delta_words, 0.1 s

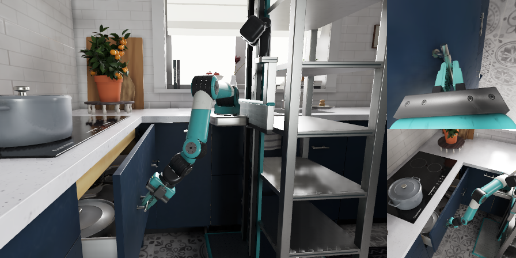R -169 397 763, -67 74 -6, 74 67 5, 9. Camera 1066, 0 16 99, 100 0 0

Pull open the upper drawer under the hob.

R right 51 down 2 away 4 tipaway 0 close 9
